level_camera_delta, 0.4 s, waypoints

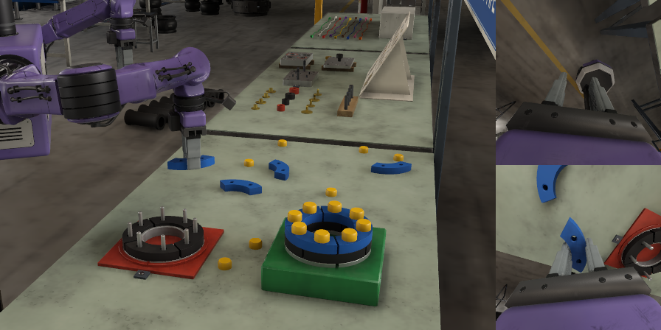R -126 493 1297, 0 100 0, 30 0 -95, 29. L -382 413 1902, 0 100 0, 51 0 -86, 44. Base. Camera 595, 0 36 93, 100 0 0

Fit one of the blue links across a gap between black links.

R496500337500485501471 L500500500500500500500 B500500500
